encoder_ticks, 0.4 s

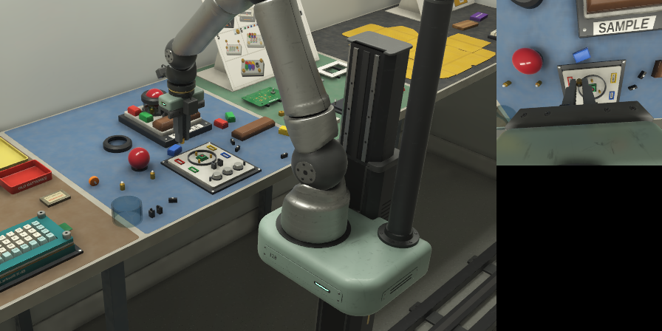R joints 81 19 -9 117 4 44 -3, 50 -436 72, 0 -1 -100, -100 0 0, 11. Torso joints 448. Base. Camera 1028 763 883, -62 -61 -50, -71 70 3
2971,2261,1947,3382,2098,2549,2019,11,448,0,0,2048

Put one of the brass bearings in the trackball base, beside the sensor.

3005,2264,1937,3428,2103,2505,1963,8,448,0,0,2048
